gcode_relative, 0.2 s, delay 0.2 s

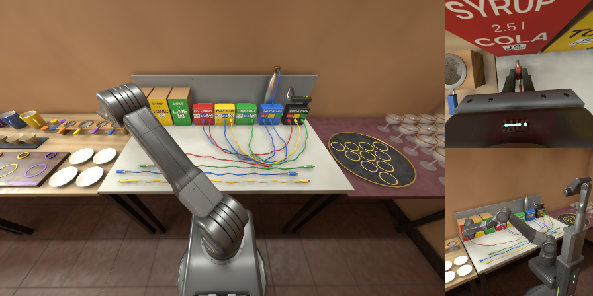R 650 491 52, 43 0 -90, 1 -100 0, 14. Base. Head 0 46. Camera -88 3 600, 70 0 -72, 0 -100 0

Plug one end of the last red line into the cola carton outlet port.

G91 G1 X12.1 Y2.8 Z0.7 A0.4 B0.5 C-0.5 S0.1
